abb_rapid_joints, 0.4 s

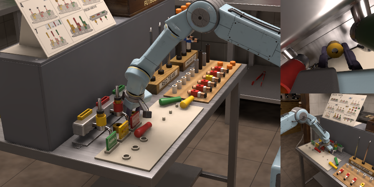R joints 2 63 -2 77 -18 25 20, 736 -52 15, 32 -11 -94, -32 -95 1, 35. Torso joints 576. Base. Camera 8 1260 741, 42 -82 -39, -89 -44 -4
MoveAbsJ [2.0,62.6,-1.5,77.4,-18.2,24.9,20.0], vmax, fine, tool0;
g_MoveTo 35.0;
Set_torso [575.6];
Set_base [0.0,0.0,0.0];

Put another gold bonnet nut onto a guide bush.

MoveAbsJ [2.3,59.0,-1.1,78.5,-18.6,27.8,18.4], vmax, fine, tool0;
g_MoveTo 25.4;
